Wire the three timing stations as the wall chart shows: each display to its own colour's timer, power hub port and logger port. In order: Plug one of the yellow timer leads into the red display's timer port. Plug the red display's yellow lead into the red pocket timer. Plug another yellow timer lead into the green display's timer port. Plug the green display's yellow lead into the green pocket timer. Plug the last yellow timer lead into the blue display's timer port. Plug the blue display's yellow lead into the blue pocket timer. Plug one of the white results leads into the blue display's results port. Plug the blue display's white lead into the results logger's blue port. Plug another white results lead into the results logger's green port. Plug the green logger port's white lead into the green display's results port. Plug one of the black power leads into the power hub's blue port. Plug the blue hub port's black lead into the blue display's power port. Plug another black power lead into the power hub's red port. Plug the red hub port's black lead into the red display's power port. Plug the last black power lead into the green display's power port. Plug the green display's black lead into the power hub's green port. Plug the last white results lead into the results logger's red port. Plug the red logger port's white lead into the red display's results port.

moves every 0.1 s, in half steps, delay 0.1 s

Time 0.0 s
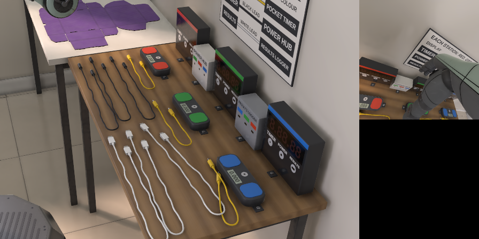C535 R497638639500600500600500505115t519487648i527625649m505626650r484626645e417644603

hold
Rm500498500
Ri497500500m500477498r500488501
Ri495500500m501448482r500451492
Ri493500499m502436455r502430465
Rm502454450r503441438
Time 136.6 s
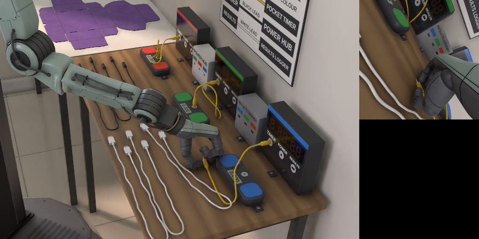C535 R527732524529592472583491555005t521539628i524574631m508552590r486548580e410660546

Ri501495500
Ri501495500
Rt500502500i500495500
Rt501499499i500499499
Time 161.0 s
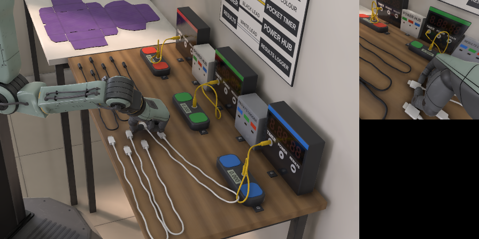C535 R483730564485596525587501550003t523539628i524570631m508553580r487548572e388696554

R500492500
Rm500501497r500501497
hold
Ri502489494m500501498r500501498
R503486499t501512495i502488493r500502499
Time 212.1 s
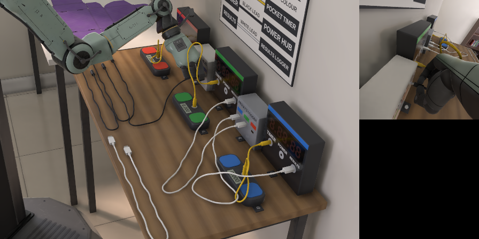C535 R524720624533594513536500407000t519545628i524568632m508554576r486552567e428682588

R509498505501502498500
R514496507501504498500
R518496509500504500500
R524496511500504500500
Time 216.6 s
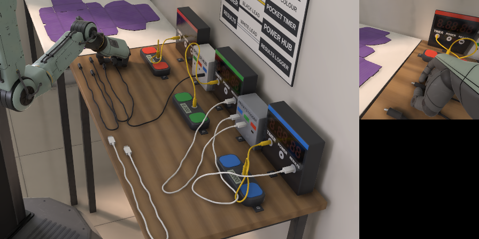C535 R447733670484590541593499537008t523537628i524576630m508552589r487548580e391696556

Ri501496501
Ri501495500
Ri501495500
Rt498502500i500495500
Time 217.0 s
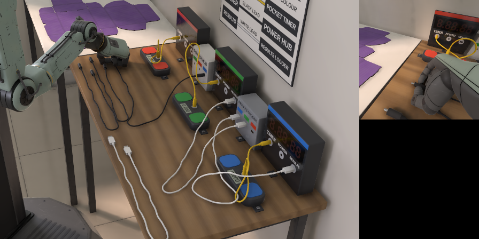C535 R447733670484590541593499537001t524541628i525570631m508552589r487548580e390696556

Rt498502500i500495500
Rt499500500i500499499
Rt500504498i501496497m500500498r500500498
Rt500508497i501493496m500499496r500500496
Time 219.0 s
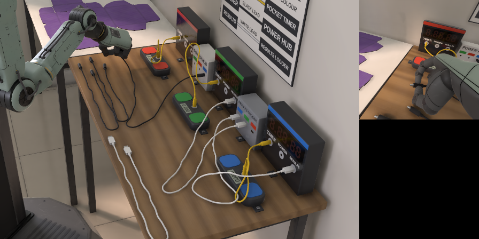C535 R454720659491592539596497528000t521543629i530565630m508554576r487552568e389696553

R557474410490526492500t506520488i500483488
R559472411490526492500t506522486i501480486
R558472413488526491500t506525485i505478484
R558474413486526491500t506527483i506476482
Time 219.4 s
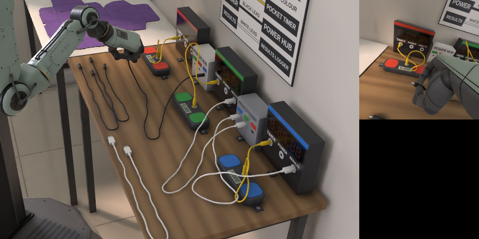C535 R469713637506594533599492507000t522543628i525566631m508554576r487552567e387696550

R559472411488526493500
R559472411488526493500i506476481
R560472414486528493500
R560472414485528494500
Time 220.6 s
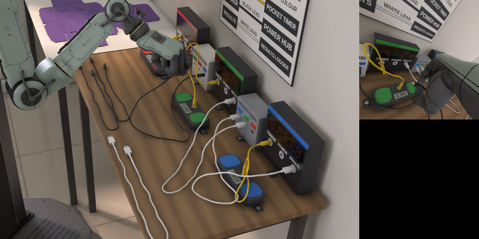C535 R508695579523597497587478455000t522543628i525566631m508554576r487552567e404695560

R563472412485528499500
R565478411489528500500
R567488412496528500500
R570500411504528501500
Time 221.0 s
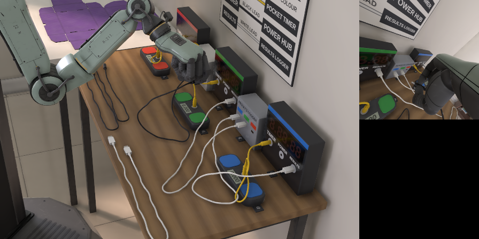C535 R522690560521597486576475440000t522543628i525566631m508554576r487552567e419691562

R570510411510526502500
R569522413517524500500
R571532413524524498500
R570536415527526497500
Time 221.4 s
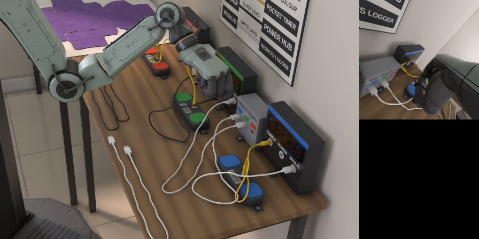C535 R537694540516598493563484424000t522543628i525566631m508554576r487552567e433686557

R570538415529526496500
R569540417529526492500
R568540416529528492500
R562548425527524491500
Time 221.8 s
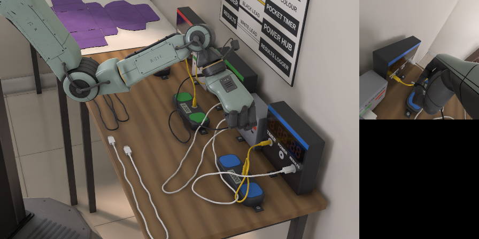C535 R554704520520597513543504410000t522543628i525566631m508554576r487552567e445679547

R558560443521520491500
R543562465511514493500
R526552486504508495500
R513534500
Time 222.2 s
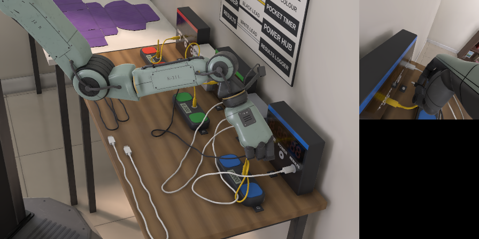C535 R563715512525594521534512407000t522543628i525566631m508554576r487552567e451674542

R505516504t504528482i506473480
Rt504527483i506474481
Rt503523486i505477484m500500499r499501499
Rt503520489i504480487
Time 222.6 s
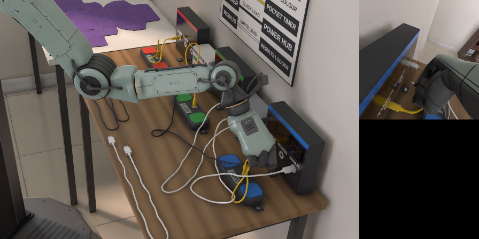C535 R564718512526594521534511406000t522543628i525566632m508554576r487552567e451674542

R507502505499498502500t503521488i504479486
R522502510500494506500t503517491i504483489m500501499r500500499
R530500511500492506500t502515493i503485491m500500499
R528500511t502516492i503484490m499500500r500499500
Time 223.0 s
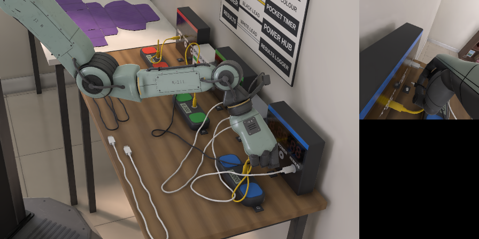C535 R567719514523595522536512408000t522543629i525566632m508555575r486553566e456670542

R522500508500498500500m500500501
R519498507t502515493i503485491m500500501r500500501
R514496503
R509498504t505517491i503482489
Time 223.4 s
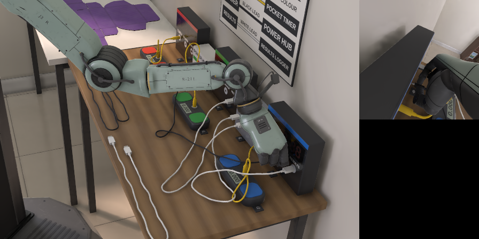C535 R571719515521595522537513408000t520543629i526566632m508555575r486552567e459667542

Rt505520489i503480486
Rt506523487i504478484
Rt507526484i506475481
R502498501t508529481i507472478
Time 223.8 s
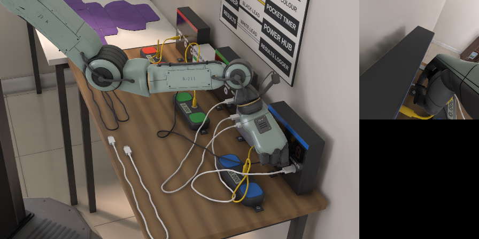C535 R571719515522595522537513408000t519543629i525566632m508554575r486552567e459667542

R494498498
R491500496i507472478
R491502496t506527482i506473479
Rt505524486i505477483m500500499r500500499
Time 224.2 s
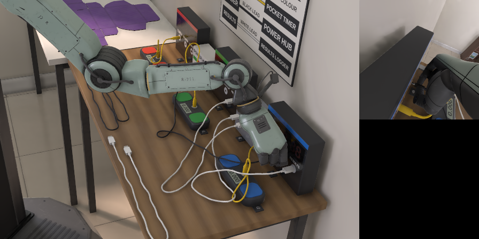C535 R570719515522595522538512408000t521544629i524566632m508554575r486552567e457669542

R499498497t505520489i505480486m500501497r500501498
Rt504516492i503483489m500501498
Rt504514492i503485490r501500500
Rm500499502r500500501
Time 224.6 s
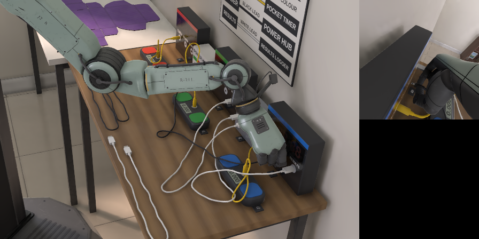C535 R570719515522595522538513408000t521543629i525566632m508555573r486553565e457669542

R499500502
hold
R501498503499502502500
R501494503497506501500
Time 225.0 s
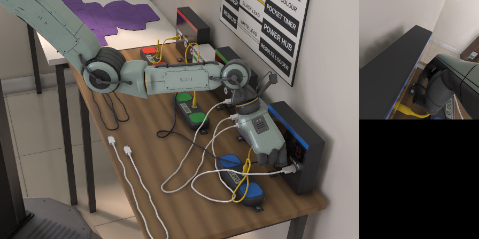C535 R570719515522595522537513408000t522543629i525566632m508554575r486553566e458669543

R504492501497506501500
R505496504
R509498505
R509500504
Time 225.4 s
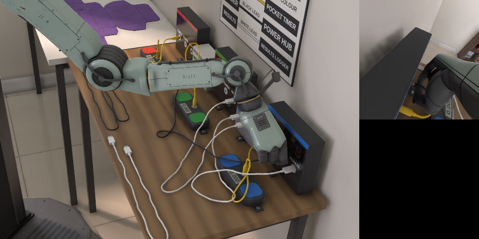C535 R571718515521596520534512407000t522543629i525566632m508554575r486553566e460667543

R509498504t503516492i503484490m500500501r500499501
Rt504519490i504481488
Rt504522487i504479485
Rt505524485i506476483
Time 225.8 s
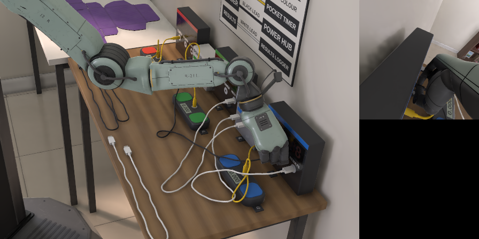C535 R572718515521596520534512407000t521543629i524566632m508554576r486552567e460666543

Rt505527483i506474480
R507498505t506529481i507472478
R509500505
hold
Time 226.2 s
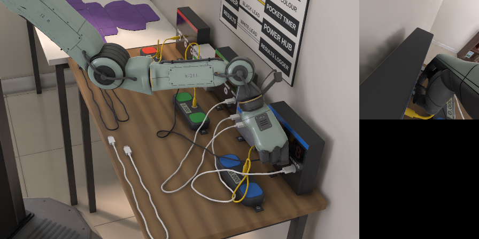C535 R572718515521596520534512407000t521544629i524566632m508554576r486552567e461666543

R509498505
hold
hold
R511498504
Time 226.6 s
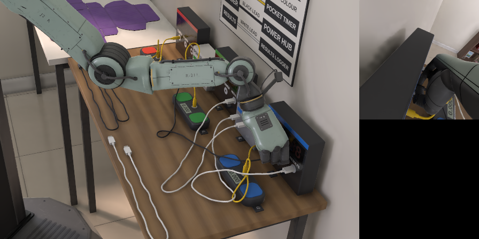C535 R572718516521596520534512407000t521544629i524566632m508554576r486552567e461666543

R515498506
R520498510
R524498511501498498500
R526498512
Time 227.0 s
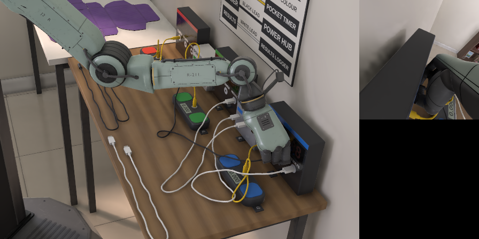C535 R574718516521596520534512407000t519544629i524566632m508554576r486552567e462664543

R522498510
hold
Rt506522487i505477484
R515496506t502508496i502491495
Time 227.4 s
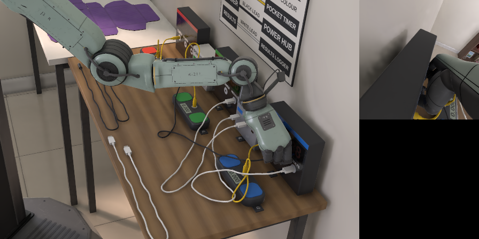C535 R574718516521596520534512407000t519544629i524566633m508554576r486552567e463664543

R507496503t501500500i500500501
R496494500t501499500i500501500
R484490496t501499500
R474488490t500498500i500501499
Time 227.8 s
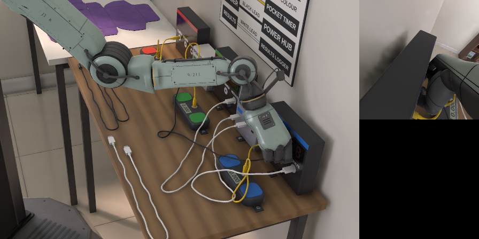C535 R573716516522595520535512407000t519543629i524568633m508554576r486552567e461666543

R471486485499502502500t500497500i500502499
R483490489t501494500i499508499m500499504r500499503
R495498496500500500500t502492500i499509499m500498508r500499506
Ri499507499m500498509r500499506
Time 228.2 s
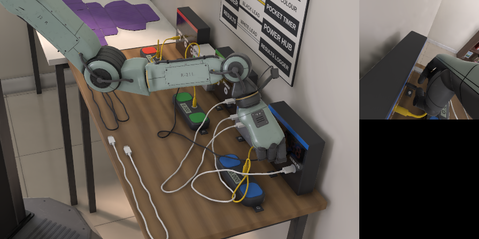C535 R569714514522596520534512407008t520537629i524575632m508553580r486551570e458669543

Rt502497500i500503499m500499508r500499507
R499496502t501502500i500499499m500500506r501499506
R493486514496498499500r501498505
R486474531491496495500
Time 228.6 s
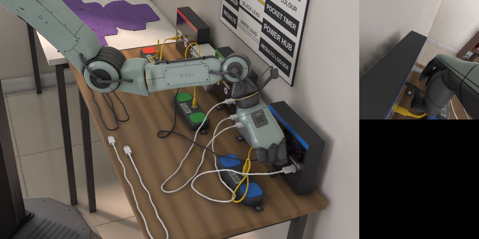C535 R568713515522596519535510407009t522536629i523577631m508552589r487549578e457670543

R474456552486494493500t501501500
R464444568481492489500
R453442581481490489500
R442450585485486490500
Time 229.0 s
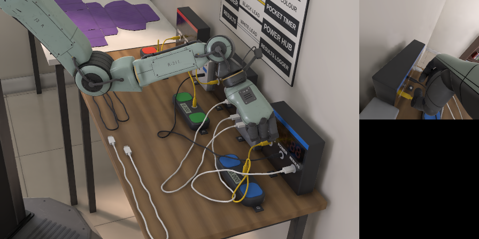C535 R561702529529595508540495409008t522537629i523576631m508552589r487548579e447678552

R436468585488482491500
R428486584494478493500
R422502582500474496500
R419514579503474499500
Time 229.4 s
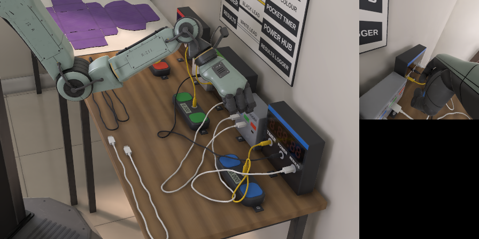C535 R545697547534594507554487417008t522537629i523576631m508552589r487548579e429687558

R419520579504474501500
R420522577506472502500
R420522577506472502500
R419522579506472502500
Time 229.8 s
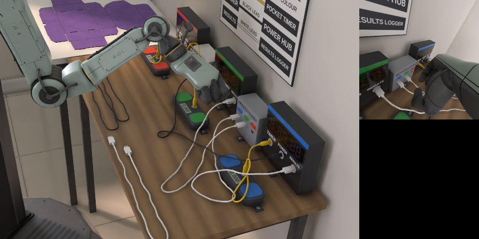C535 R527702565532593516570489429008t522537629i523576631m508552589r487548579e411693558

R419522579506472502500
R420522577506472502500
R420520577506472502500
R419520579506472502500
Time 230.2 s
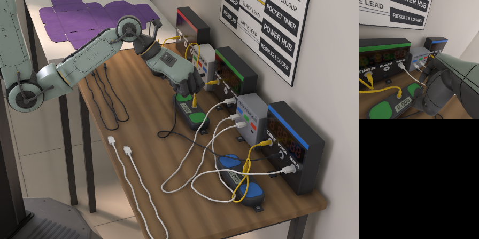C535 R509706582527593525583491445008t522537629i523576631m508552589r487548579e394696555

R419522579506472502500
R420522577506472502500
R420522577506474502500
R419522579505474504500
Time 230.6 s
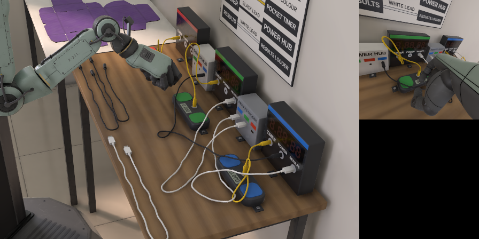C535 R491710600521592532592493462008t522537629i523576631m508552589r487548579e382695549

R419522579505472504500
R422522578505472504500
R421522579505472504500
R419520579505472504500
